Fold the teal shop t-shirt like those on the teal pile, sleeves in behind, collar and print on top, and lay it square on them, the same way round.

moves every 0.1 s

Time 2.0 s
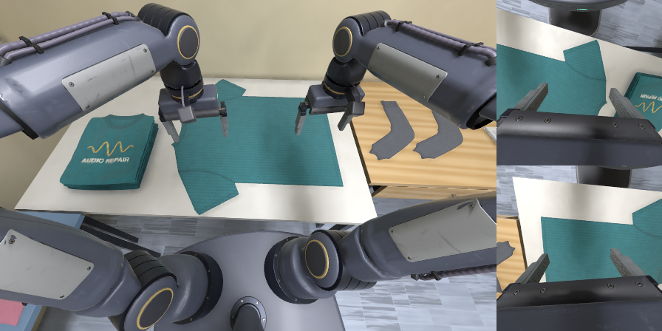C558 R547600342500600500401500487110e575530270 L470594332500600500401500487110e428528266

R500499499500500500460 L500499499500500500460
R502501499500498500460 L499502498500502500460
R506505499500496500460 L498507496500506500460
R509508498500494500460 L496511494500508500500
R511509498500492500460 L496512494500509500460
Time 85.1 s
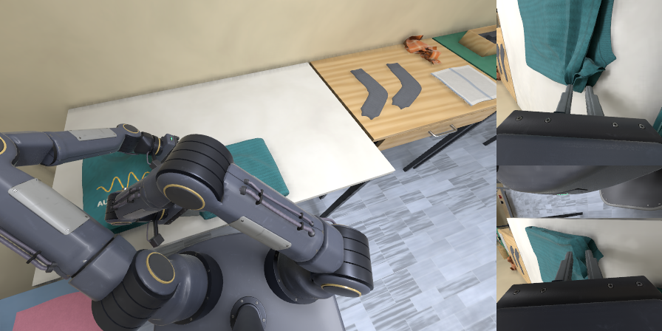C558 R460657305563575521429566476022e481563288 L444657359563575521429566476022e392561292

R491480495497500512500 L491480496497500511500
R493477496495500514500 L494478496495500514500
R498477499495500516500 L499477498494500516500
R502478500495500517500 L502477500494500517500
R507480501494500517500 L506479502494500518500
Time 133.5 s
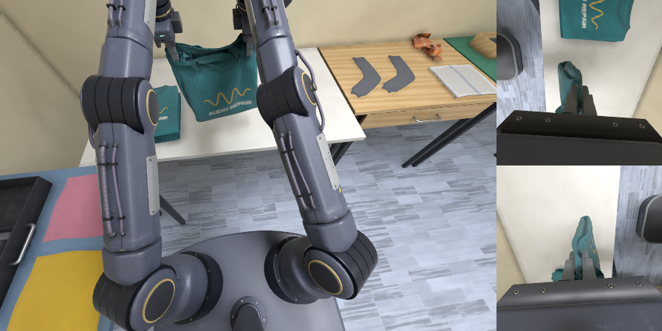C558 R499585410497597524514524404009e517562326 L443585402497597524487476596007e448556314

R501479498e502482503 L500479498e499484503
R500478497e501482502 L500479498e499483503
R501480498e500481501 L500480498e500482502
R501483498e496478497 L500483498e501479500
R501489498e495482496 L500489498e501482499
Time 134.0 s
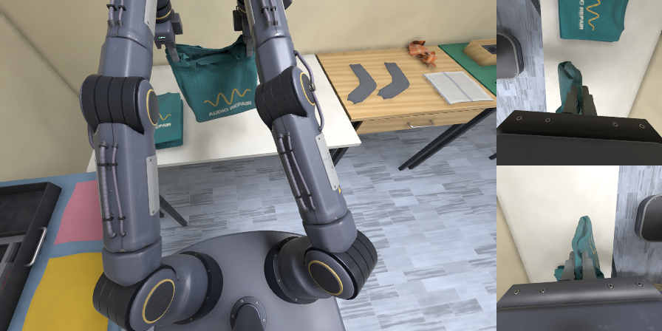C558 R499587410497597524514524404009e517562325 L443586402496597524487476596007e448555314

Re498492498 Le500493500
hold
hold
R501499497
L501499497
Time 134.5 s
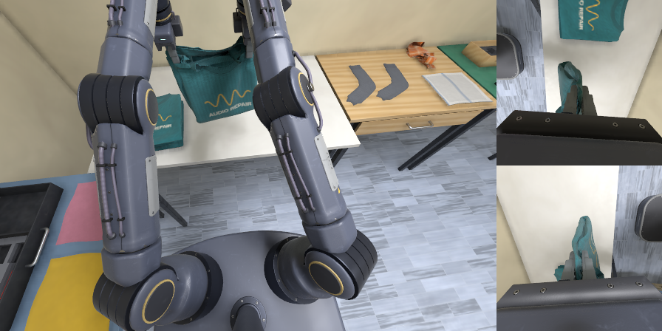C558 R499587410497597524514524404009e516560324 L443587402496597524487476596007e448554313

hold
hold
B503504505
B511514518
B520526534
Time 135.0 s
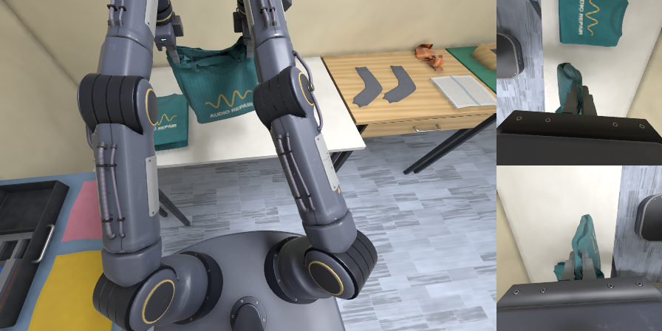C558 R499587410496597524514524404009e514560325 L443587402496597524487475596007e447553314

B527536547
B529541551
B528539549
B523530539
L505496495500500500500 B514519526
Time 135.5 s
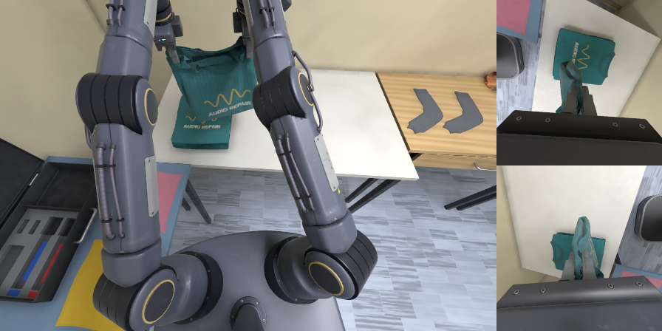C558 R500587409497597524514524404009e519560323 L444587402497597524487476596007e452553312

hold
hold
hold
hold
hold
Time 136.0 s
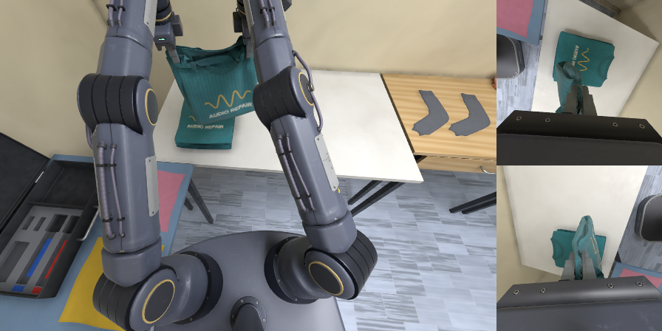C558 R499587410497597524514524404009e516560324 L443587402497597524487476596007e448554313

hold
hold
hold
hold
hold
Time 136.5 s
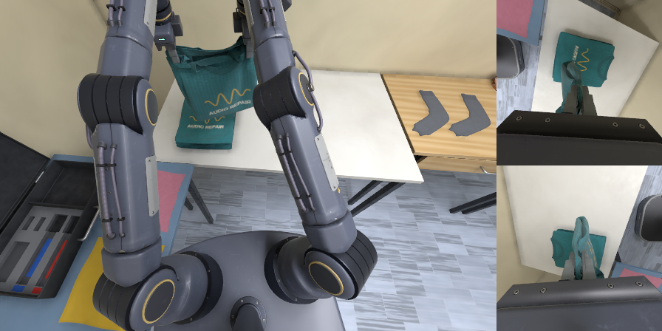C558 R499587410497597524514524404009e516560324 L443587402497597524487476596007e448554313

hold
hold
hold
hold
hold
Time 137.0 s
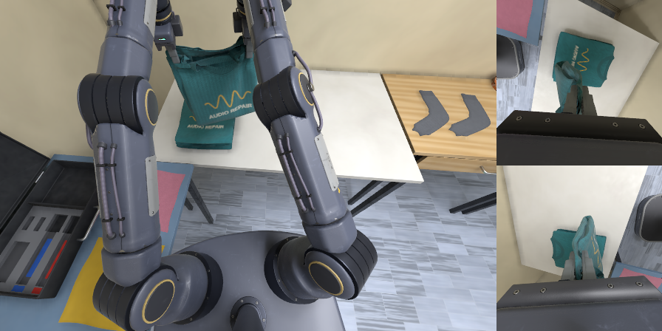C558 R499587410497597524514524404009e516560324 L443587402497597524487476596007e448554313

hold
hold
hold
hold
hold
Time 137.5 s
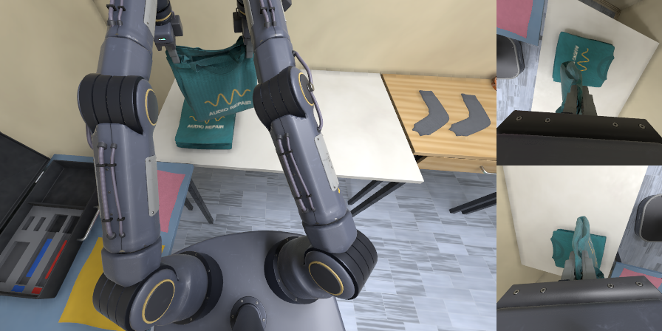C558 R499587410497597524514524404009e516560324 L443587402497597524487476596007e448554313

hold
hold
hold
hold
hold
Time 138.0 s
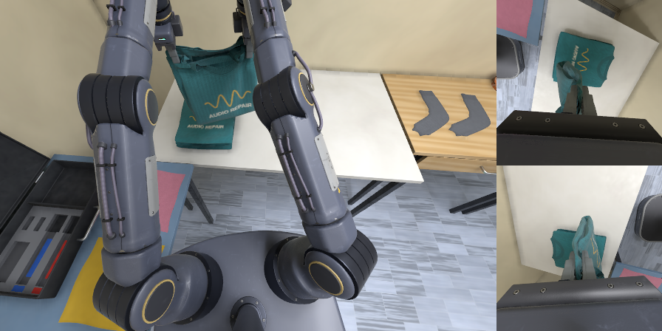C558 R499587410497597524514524404009e516560324 L443587402497597524487476596007e448554313

hold
hold
R500500496 L500499497 B501500500
R500500495 L500499495 B502500500
R500499494 L500499494 B504499500
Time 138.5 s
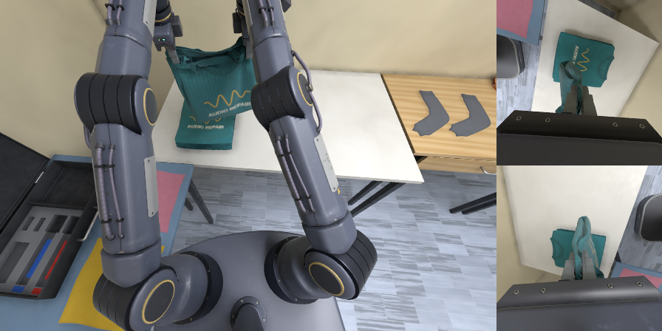C558 R499587409497597524513524404009e515559323 L443587401497597524487476596007e449553312

R501499494 L500499493 B505499500
R501499493 L500500493 B506498500
R500500491 L499500491 B506498500
R500499490 L500499490 B507498500
R500498489 L500498489 B509498500
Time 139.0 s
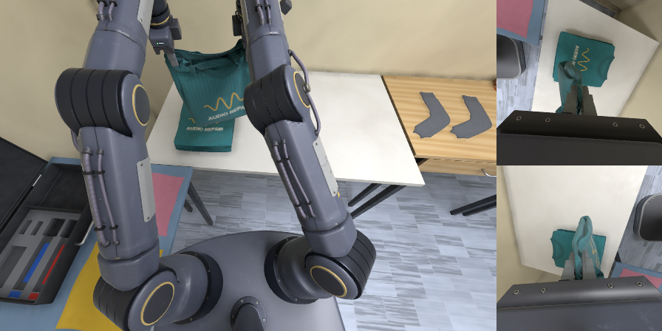C558 R499587405497597524513524404009e512555317 L443587398497597524487476596007e449548307

R499499488 L499499489 B510498500
R499500488 L499500488 B511498500
R500499486 L499499486 B511498500
R500499485 L499498486 B512497500
R500499485 L499499485 B513497500
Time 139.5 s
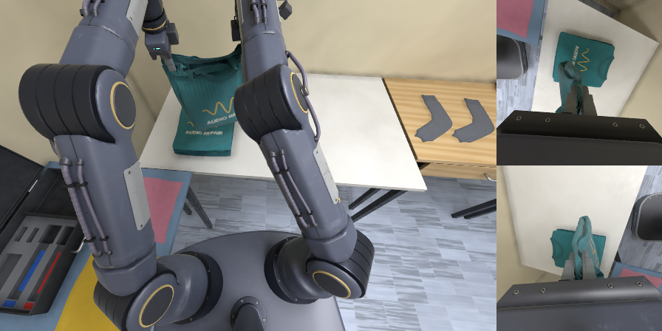C558 R498587399497597524514524404009e508550309 L442587391497597524487476596007e448541299

R499499485 L500499485 B514497501
R499499485 L499499484 B514497500
R499499484 L498499483 B514496500
R499499482e493494484 L499499482 B515496500
R500499482e493495484 L500499483 B515497500
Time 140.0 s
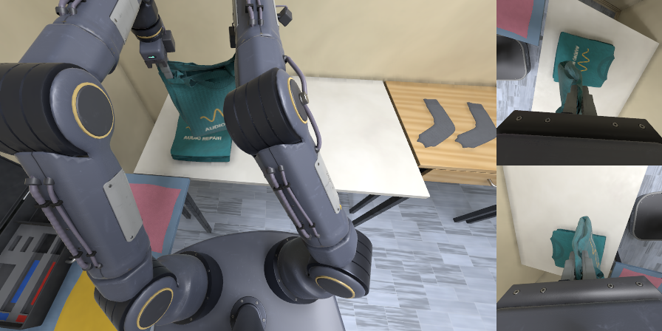C558 R498587391497597524513524404009e505545300 L442587384497597524487476596007e446536291

R499499482 L499499483 B516497500
R499499483 L498499483 B516496500
R499499482 L499499482 B517496500
R500499481 L500499481 B517496500
R499499482 L499499482 B516496500
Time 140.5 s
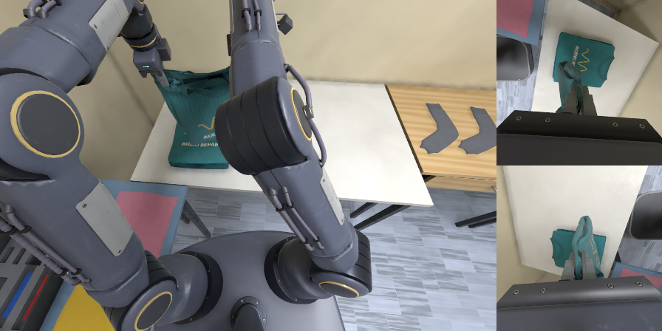C558 R497587381497597524513524404009e504541289 L441587373497597524487476596007e444531281

R499499481 L499499482 B516496501
R499499482 L499499482 B516497501
R499499483 L499499483 B516497500
R499499482e497498485 L498499482 B516496500
R500500483 L499499483 B515496500
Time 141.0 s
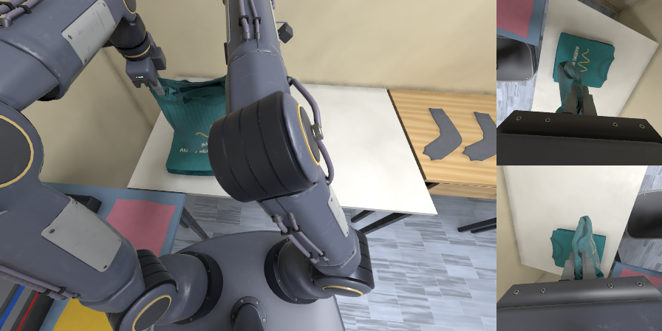C558 R496587372497597524514524404009e504538280 L440587365497597524487476596007e440528272

R500500484 L500499484 B515497500
R499498483 L500498483e497497487 B515497500
R499499485 L499499485 B514497500
R500499486 L500499486 B512497500
R500499486 L499499486 B512497500
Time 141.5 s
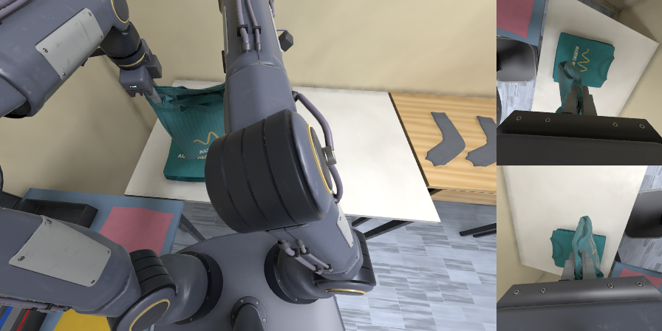C558 R495587364497597524514524404009e504537272 L439587357497597524487476596007e437527264

R499499486 L499499486 B512497500
R500499488 L500499488 B511497500
R500499489 L500499489 B510497500
R500499489 L500499489 B509498500
R500499490e498501493 L500499490 B508498500
